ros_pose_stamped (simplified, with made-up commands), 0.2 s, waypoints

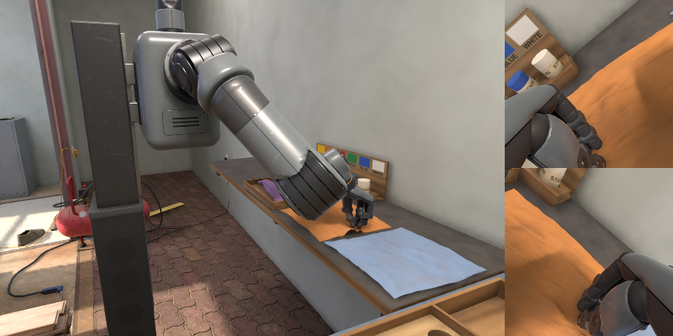R 528 -134 822, 0 -1 -100, 100 0 0, 0, tips 17 41 123, 24 57 126, 6 56 125, -13 40 64. L 535 49 816, -2 -1 -100, -100 0 2, 5, tips 17 -26 124, 24 -48 124, 6 -46 124, -13 -40 66. Base. Camera -77 -822 1218, 36 90 -25, 93 -38 -1
right_pose: {position: {x: 0.5284, y: -0.1338, z: 0.8224}, orientation: {x: 0.707, y: 0.707, z: -0.004, w: 0.002}}
right_gripper: {position: 0.0000}
right_thumb: {thumb_x: 0.0169, thumb_y: 0.0411, thumb_z: 0.1227}
right_index: {index_x: 0.0243, index_y: 0.0565, index_z: 0.1255}
right_middle: {middle_x: 0.0056, middle_y: 0.0559, middle_z: 0.1245}
right_ring: {ring_x: -0.0132, ring_y: 0.0403, ring_z: 0.0643}
left_pose: {position: {x: 0.5350, y: 0.0491, z: 0.8159}, orientation: {x: 0.706, y: -0.708, z: -0.005, w: 0.012}}
left_gripper: {position: 0.0045}
left_thumb: {thumb_x: 0.0172, thumb_y: -0.0263, thumb_z: 0.1235}
left_index: {index_x: 0.0236, index_y: -0.0482, index_z: 0.1241}
left_middle: {middle_x: 0.0056, middle_y: -0.0464, middle_z: 0.1239}
left_ring: {ring_x: -0.0131, ring_y: -0.0402, ring_z: 0.0664}
base: {forward: 0.0000, left: 0.0000, turn_left: 0.000}

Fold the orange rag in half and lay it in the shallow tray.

right_pose: {position: {x: 0.5161, y: -0.1329, z: 0.8233}, orientation: {x: 0.705, y: 0.709, z: -0.001, w: 0.003}}
right_gripper: {position: 0.0340}
right_thumb: {thumb_x: 0.0165, thumb_y: 0.0213, thumb_z: 0.1234}
right_index: {index_x: 0.0259, index_y: 0.0714, index_z: 0.1253}
right_middle: {middle_x: 0.0056, middle_y: 0.0719, middle_z: 0.1245}
right_ring: {ring_x: -0.0132, ring_y: 0.0404, ring_z: 0.0666}
left_pose: {position: {x: 0.5354, y: 0.0493, z: 0.8155}, orientation: {x: 0.706, y: -0.708, z: -0.013, w: 0.020}}
left_gripper: {position: 0.0000}
left_thumb: {thumb_x: 0.0192, thumb_y: -0.0494, thumb_z: 0.1165}
left_index: {index_x: 0.0225, index_y: -0.0383, index_z: 0.1199}
left_middle: {middle_x: 0.0056, middle_y: -0.0383, middle_z: 0.1189}
left_ring: {ring_x: -0.0131, ring_y: -0.0402, ring_z: 0.0622}
base: {forward: 0.0001, left: 0.0000, turn_left: 0.001}
